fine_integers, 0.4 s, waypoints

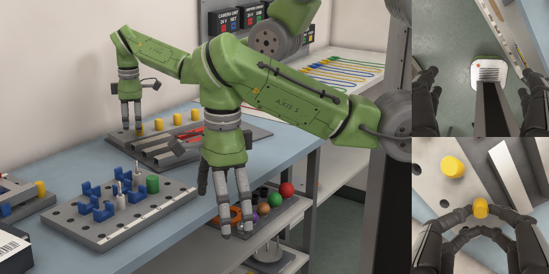R 439 -589 54, 0 0 -100, 14 99 0, 18, tips 18 -17 146, 18 17 146, -18 5 141, -18 -5 141. L 373 108 154, 0 0 -100, 0 -100 0, 126, tips 18 74 147, 18 -74 147, -18 -74 147, -18 74 147. Base. Camera 603 868 606, -24 -90 -38, -96 26 -2
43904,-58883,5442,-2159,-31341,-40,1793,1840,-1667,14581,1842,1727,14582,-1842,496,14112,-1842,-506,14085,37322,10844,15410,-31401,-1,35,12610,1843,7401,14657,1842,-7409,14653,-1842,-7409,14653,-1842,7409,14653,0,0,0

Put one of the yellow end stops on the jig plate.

44609,-57589,9529,-1622,-31381,-40,318,1840,-72,13988,1842,-751,13605,-1842,-467,13774,-1842,466,13749,37314,10843,15414,-31412,-2,17,12610,1843,7401,14657,1842,-7409,14653,-1842,-7408,14653,-1842,7409,14653,2,5,2
